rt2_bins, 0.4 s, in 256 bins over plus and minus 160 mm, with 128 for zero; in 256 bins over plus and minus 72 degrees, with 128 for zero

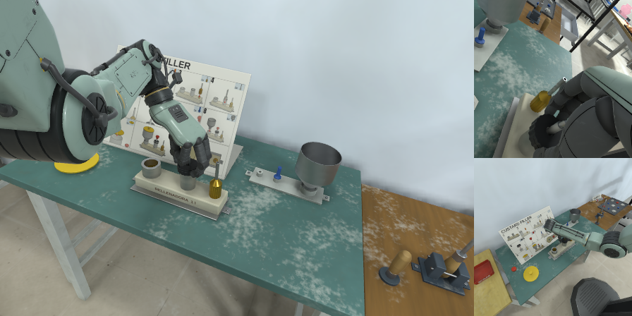R 539 61 119, 0 -1 -100, -24 -97 1, 48, tips 20 20 149, 31 88 151, 7 87 150, -14 52 67. Camera 56 -210 545, 78 23 -58, 36 -93 11

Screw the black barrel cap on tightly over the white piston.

0 129 128 135 128 128 160 135 128 124 127 128 132 127 128 132 128 128 128 128
